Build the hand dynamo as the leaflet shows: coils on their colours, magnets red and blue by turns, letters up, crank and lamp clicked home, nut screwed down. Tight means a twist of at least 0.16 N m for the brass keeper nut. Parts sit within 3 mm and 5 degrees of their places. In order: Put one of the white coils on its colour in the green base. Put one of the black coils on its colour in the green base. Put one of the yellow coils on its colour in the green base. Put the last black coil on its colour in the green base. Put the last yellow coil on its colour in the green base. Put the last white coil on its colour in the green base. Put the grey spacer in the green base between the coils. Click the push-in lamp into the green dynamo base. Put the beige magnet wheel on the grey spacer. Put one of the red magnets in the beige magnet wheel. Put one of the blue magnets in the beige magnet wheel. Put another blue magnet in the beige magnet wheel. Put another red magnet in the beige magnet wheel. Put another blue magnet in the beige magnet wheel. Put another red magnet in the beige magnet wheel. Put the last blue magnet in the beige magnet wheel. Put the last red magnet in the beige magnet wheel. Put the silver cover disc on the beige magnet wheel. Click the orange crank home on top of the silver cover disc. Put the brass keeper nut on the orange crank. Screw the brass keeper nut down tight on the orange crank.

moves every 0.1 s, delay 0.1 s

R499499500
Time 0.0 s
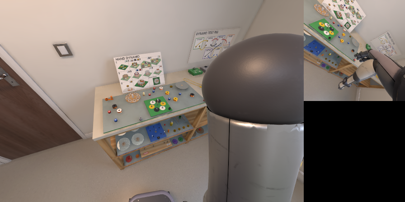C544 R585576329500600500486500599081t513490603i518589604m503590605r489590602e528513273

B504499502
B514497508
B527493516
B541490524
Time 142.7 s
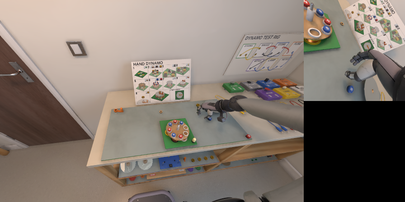C544 R580618346500600500445500583028t513519604i520560605m505560605r492534556e599540262

R534517506500506500500
R518512503
hold
R502502500500501499500
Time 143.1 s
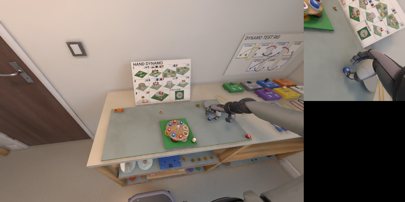C544 R593623348499600500451500587028t513519604i520560605m505560605r492534556e602547263

hold
hold
hold
R499504499
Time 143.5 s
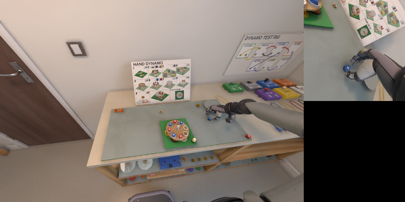C544 R594624348500600500452500588028t513519604i520560605m505560605r492534556e602547263

R499508499t500502500i500498500m500498500
R499510499t500503500m500499500r500500499
R499509500t500502500i500498500m500498500r499500500
Rt500502500
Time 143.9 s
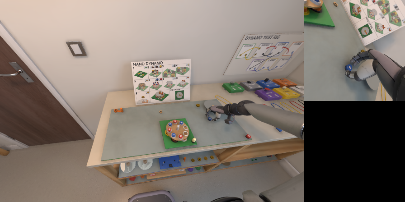C544 R594627348500600500452500588025t513521604i520558605m505558605r492534555e602548263

Rt500500501
Rt500503500i500498500m500499500
Rt500502500i500497500m500498500r501500500
Rt500505500i500495500m500496500
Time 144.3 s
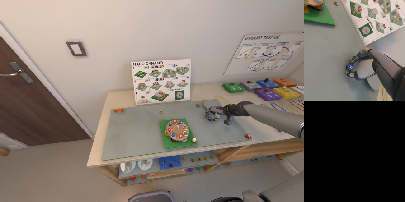C544 R594628348500600500452500588021t513523604i520556605m505557605r491534555e602549264

Ri500495500m500496500
Rt500504500i500495500m500496500
Rt500499500i499500500m500496500
Rt500504499i499498499m500499500
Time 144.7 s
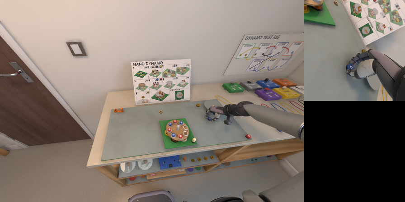C544 R594628348500600500452500588015t513525605i520552606m505553605r492534555e602549264

Rt501509498i499497499m500499499r500500498
Rt501508498
R499498500t500506498r500500497
R498492499i500496499m500498499
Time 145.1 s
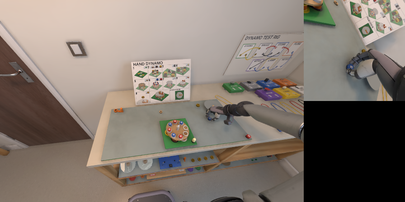C544 R594628348500600500452500588015t513526604i520553606m505554605r492534554e602549264

R495484497t500505499m500497499r500500498
R483474490500499500500r500500498e488471493
R469468482e472449495
R456469473500498500500r500501498e455433499
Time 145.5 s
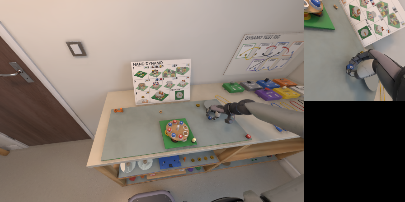C544 R591623347500600500451500587015t512526605i520552606m506553605r492534551e601546263

R448475467t501507498e443431501
R444482464t501508498i499496499m499497499e437438502
R442488463r500501499e436448501
R441492463500500500500e436457500
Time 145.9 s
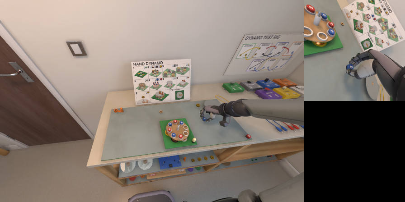C544 R575615337500600500450500586014t512526604i520552606m505553605r492535550e586525262

R440496462e437465499
R441501463500499500500e442473499
R445505465e448480500
R456509472e461489503
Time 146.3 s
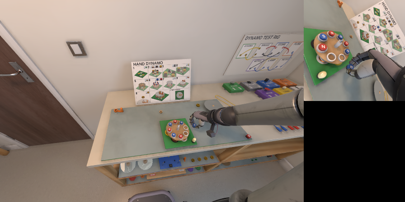C544 R557614325501600500449500586014t512526604i520552606m505553605r492536549e566512262

R469510480e473495506
R482509489e485499506
hold
hold
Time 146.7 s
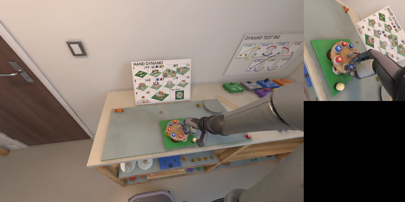C544 R547617319501600500449500586014t512526604i520552606m505553605r492536549e556509263

hold
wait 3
R499500499e495499503
R499502499e491500506
R499504498e489501509
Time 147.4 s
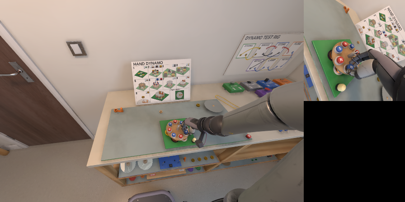C544 R547617319500600500449500586014t512526604i520552606m505553605r492536549e555509263

R499506499t501505499i499496499e490502510
Rt500501500i500499500m500499500
Rt500499500i500501500m500501500
Rt500498500i500503500m500503500
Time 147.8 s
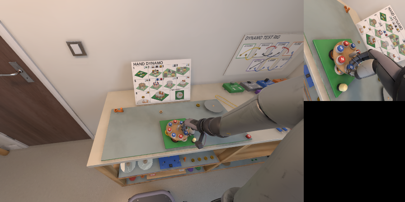C544 R547619318500600500449500586015t512526605i520552606m505553605r492536549e552510266

Rt500497500i500504500m500504500
Rt500496500i500504500m500504500
Ri500504500m500502500r500499502
Rr500499504
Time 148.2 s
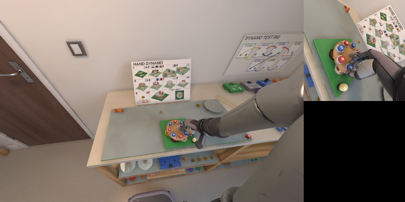C544 R547619318500600500449500586022t512523605i520556606m505557605r492536549e552510266

Ri500501500r500499504
Rr500499504
hold
Rm501500500r500500502
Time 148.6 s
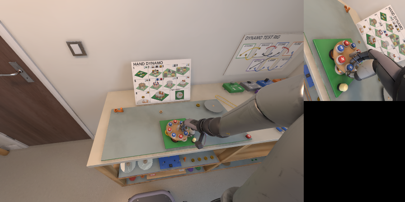C544 R547619318500600500449500586025t512521605i520559606m505558605r492534553e552510266

hold
hold
R504494500500502500500e492497497
R511489499500504500500t501498500i500501500m500502500e482496496
R529487500500510500500e474498502
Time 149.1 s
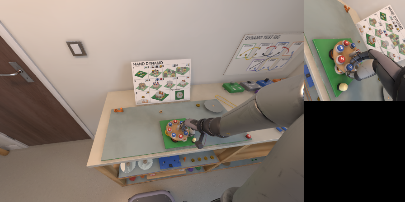C544 R547618318500600500450500586025t512521605i520559606m506558605r492534555e551510266

R547490499500515500500e472503512
R563494500500520500500e476509525
R572497500500523499500e484515533
R575499500500524499500e500515531
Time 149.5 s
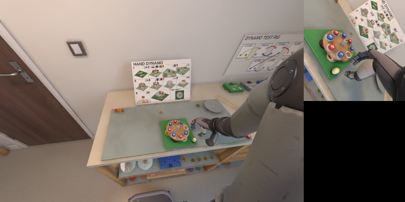C544 R562615318500600500464500593028t513519605i520559606m506560605r492534555e544510268

R576500500500524499500e517514525
R576501499500524499500e529513518
R576502499500524499500e534514515
R576504499500524499500e536515513
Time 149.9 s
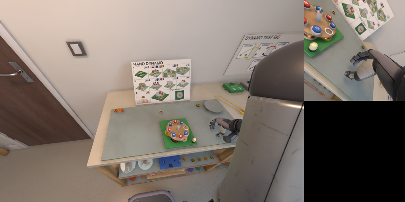C544 R586616319500600500490500599028t513519605i520559606m506560605r492534555e546514277

R576504499500525500500e537517513
R576506499500525500500e538520513
R575508499500525500500
R573511499500524499500
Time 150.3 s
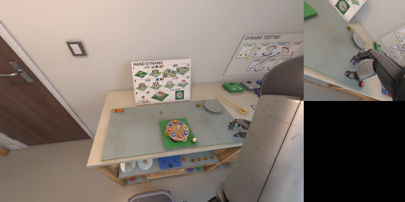C544 R610617319499600500516500599028t513519605i520559606m506560605r492534555e558520281

R569513499500522499500e539525505
R555515500500518499500e534523503
R539515500500513499500e527519502
R522510500e516512502
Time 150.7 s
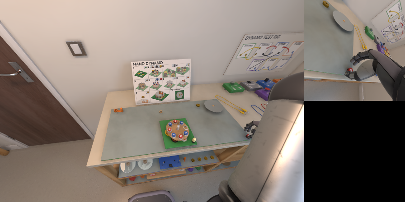C544 R631621319499600500538501592028t513519605i520559606m506560605r492534555e569527284

hold
R503501500
hold
hold
R499505500
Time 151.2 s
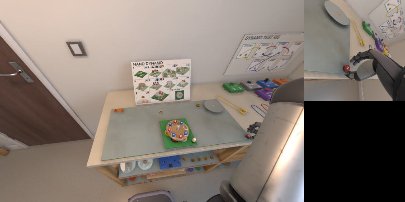C544 R635624319500600500542500591028t513519605i520559606m506560605r492534555e574530285

R499509500t500503500i500498500m500497500
R499512500t500506499i500496499m500498500
R499510500t500502500i500498500m500498500
R499506500
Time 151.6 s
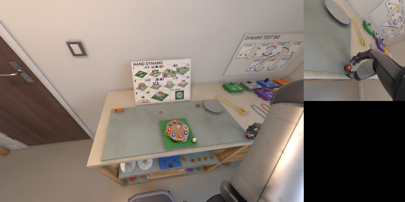C544 R635626319500600500542500591024t513521605i520558606m506558605r492534555e575531285

hold
hold
Rt500504500i500494500m500496500
Rt500505500i500493500m500495500
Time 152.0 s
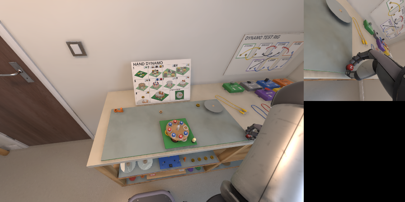C544 R635628319500600500542500591023t513522605i520557606m506557605r492534555e576532285

Rt500505500i500493500m500495500
Ri500495499m500495500
Rt500500499i499498499m500497500
Rt500506498i499496498m500499499
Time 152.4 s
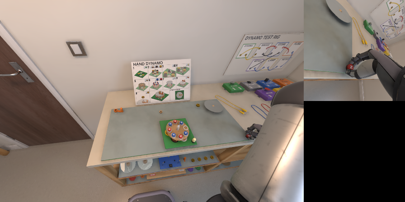C544 R635628319500600500542500591015t513524605i521551606m506553605r492534555e576532285

R499498500t501511497i499495498m499498498r500500497
R497491500500501500500i499495499
R491482500t501509498
R475475502500504500500r500500498
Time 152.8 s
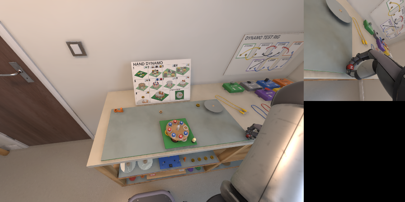C544 R635627319500600500542500591014t512525604i520551606m505552605r492534553e575532285

R457471504500507500500r500500498
R440473506500511500500e443470498
R431477507500512500500i499494498r500500498e434473498
R426483507500513500500
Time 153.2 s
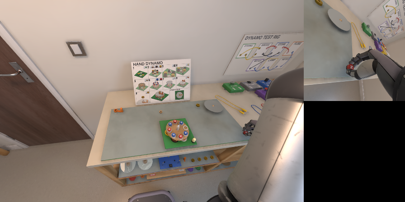C544 R624619320500600500548500588014t512525604i520551606m505552605r492534551e564524284

R425488507500513500500
R424491506500513500500r499501499
R423493506500513500500
R423495506500513501500
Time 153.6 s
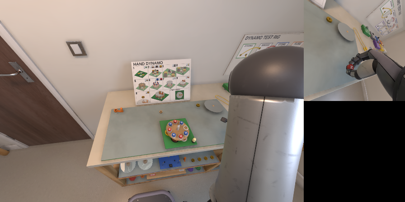C544 R601615323500600500560499580014t512525604i520551606m505552605r492535549e541518282

R423497506500513501500
R424499506500513500500
R424500506499513500500
R426502506499513500500e482492473
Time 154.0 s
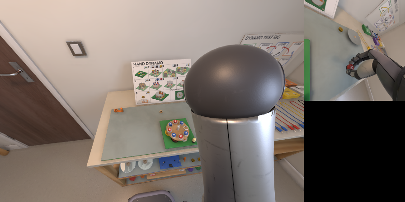C544 R577613325500600501571500570014t512525604i520551606m505552605r491535549e522516275

R429505506500512500500e490494481
R442508505500510501500
R456510504500507501500
R475507502e500501503
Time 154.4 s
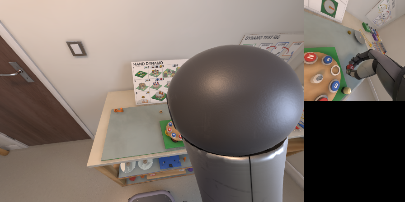C544 R555615327501600500580499560014t512525604i520551606m505552605r491535549e517514268

Re501501503
hold
hold
R499500500
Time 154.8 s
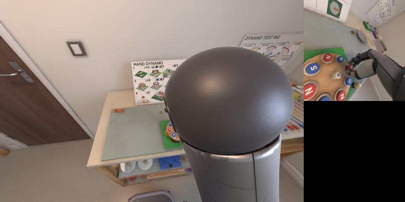C544 R549617327500600500582500557014t512525604i520551606m505552605r491535549e517515268

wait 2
R499502501e502501502
R500503501e502502504
R500506501e501503505
R500506500t501508498e499503506
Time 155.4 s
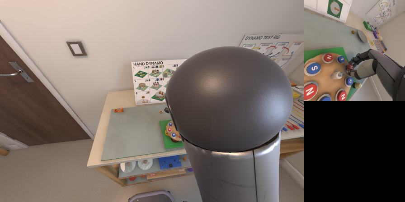C544 R549618327500600500582500557014t512525604i520551606m505552605r491535549e517515269

R499506499t501504499i500497499m500499500e498503505
R499503499t500499500i500501500m500501500
Rt500498500i500502500m500502500
Rt500497500i500503500m500503500
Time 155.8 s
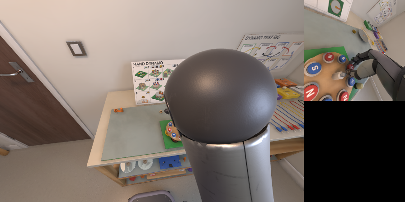C544 R549619327500600500582500557015t512525605i521551606m505553605r491535549e517516270

Rt500496500i500504500m500504500
Ri500506500m500505500r500499502
Rm500505501r500499504
Rm500502501r500499505
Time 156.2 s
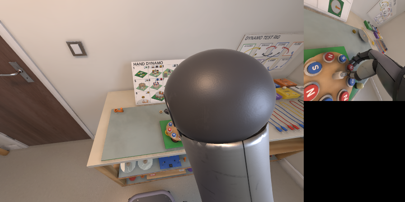C544 R549620327500600500582500558023t512521605i520556606m505557605r491535549e517516271

Rt501500500i499500499r501499504
Rm500499500
Rr500500502
hold
hold
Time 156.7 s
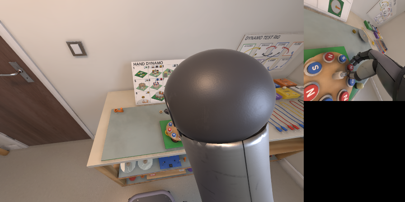C544 R549620327500600500582500557025t513520605i519558605m505559606r492534555e517516271

R501492500500501500500
R506484503499505501500t500501500i500502501e535486495
R520478511498515504500i500500501m501499500
R536479518496527508500
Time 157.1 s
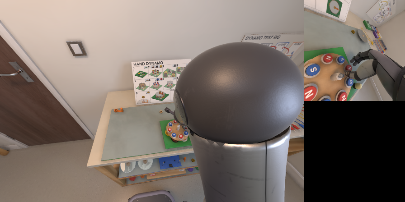C544 R550617328499600500583501555026t513521605i520559605m505559605r491534555e520514270

R550485524495536512500
R557491526495542514500
R560497526497544515500e562520526
R561500526499545515500e554525526
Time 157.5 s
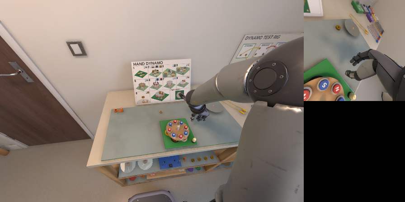C544 R564612335486599498597514520024t513521604i519558606m506558605r491534555e543513275

R560502526501544515500
R560504526503544515500e556534520
R559505526505544514500e561540514
R559507525506545514500e563546509
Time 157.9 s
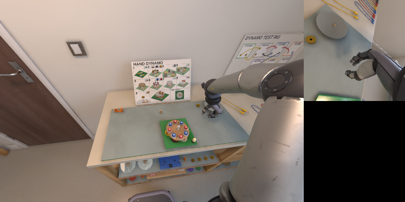C544 R583613345471595509592531474024t513521604i519558606m506558605r491534555e561521282

R559509525508545513500e558550507
R559511524509545512500e549552507
R557514524511544510500e541554507
R554516522511542508500e530552508
